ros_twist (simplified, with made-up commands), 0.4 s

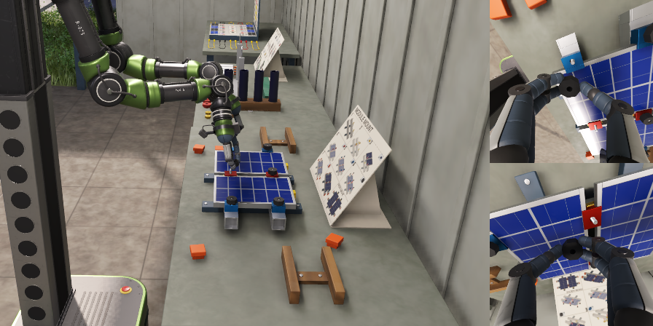R 567 -122 145, 26 7 -96, 12 99 10, 21, tips 0 -19 144, 12 19 146, -12 19 146. L 548 121 142, 0 0 -100, 91 -42 0, 22, tips 0 20 145, 12 -19 146, -12 -20 146. Base. Camera 519 -1685 845, 5 91 -41, 100 -3 5

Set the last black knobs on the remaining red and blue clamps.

right_twist: {linear: {x: -0.005, y: 0.061, z: -0.008}, angular: {x: -0.40, y: 0.21, z: 2.02}}
right_gripper: {position: 0.006}
right_thumb: {thumb_x: 0.000, thumb_y: 0.000, thumb_z: 0.000}
right_index: {index_x: 0.000, index_y: 0.000, index_z: 0.000}
right_middle: {middle_x: 0.000, middle_y: 0.000, middle_z: 0.000}
left_twist: {linear: {x: 0.018, y: 0.037, z: -0.034}, angular: {x: 0.00, y: 0.00, z: 0.18}}
left_gripper: {position: 0.007}
left_thumb: {thumb_x: 0.000, thumb_y: 0.003, thumb_z: 0.000}
left_index: {index_x: 0.000, index_y: 0.000, index_z: 0.000}
left_middle: {middle_x: 0.000, middle_y: 0.000, middle_z: 0.000}
cmd_vel: {linear: {x: 0.000, y: 0.000}, angular: {z: 0.000}}
